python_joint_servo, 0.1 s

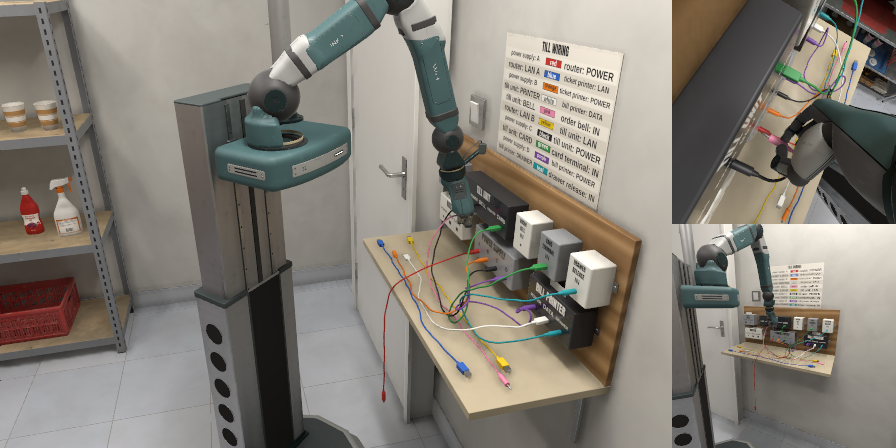R joints -44 47 118 5 99, 375 348 1067, -24 60 -77, 54 -58 -62, 0, tips 18 36 106, 19 56 108, 6 45 63. Torso joints 936. Base. Camera 897 -918 1664, -54 73 -41, 81 58 -3
arm.servo_j([-0.769, 0.815, 2.052, 0.086, 1.736])
arm.gripper.move(0.000)
arm.move_thumb(0.018, 0.036, 0.106)
arm.move_index(0.019, 0.056, 0.108)
arm.move_middle(0.006, 0.045, 0.063)
torso.move(0.936)
base.move(0.000, 0.000, 0.000)

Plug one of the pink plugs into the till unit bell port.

arm.servo_j([-0.767, 0.816, 2.048, 0.085, 1.715])
arm.move_thumb(0.019, 0.043, 0.103)
arm.move_index(0.020, 0.049, 0.104)
